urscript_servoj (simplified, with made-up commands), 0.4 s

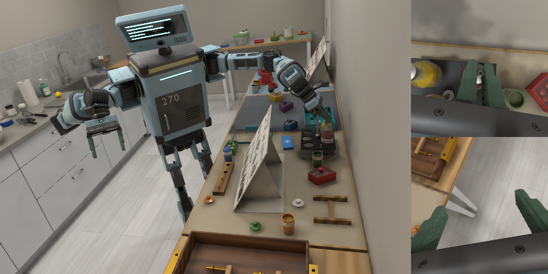R joints 83 70 -50 109 -117 86 42, 516 -439 1200, 63 -13 -77, -19 -98 1, 90. L joints 98 48 -95 71 -123 70 71, 638 468 1043, 44 39 -81, 64 -77 -2, 8. Torso joints 509. Base. Camera 1569 -469 1682, -83 32 -45, 43 88 -17
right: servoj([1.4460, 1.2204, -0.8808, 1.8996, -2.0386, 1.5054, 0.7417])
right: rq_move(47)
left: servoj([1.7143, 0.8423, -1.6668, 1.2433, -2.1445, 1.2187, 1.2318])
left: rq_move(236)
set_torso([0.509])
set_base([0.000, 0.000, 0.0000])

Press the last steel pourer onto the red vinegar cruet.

right: servoj([1.4574, 1.2079, -0.8795, 1.8928, -2.0432, 1.5162, 0.7403])
left: servoj([1.6858, 0.8281, -1.6678, 1.2020, -2.1370, 1.1832, 1.2221])
left: rq_move(254)
set_torso([0.508])
set_base([0.000, 0.000, -0.0001])
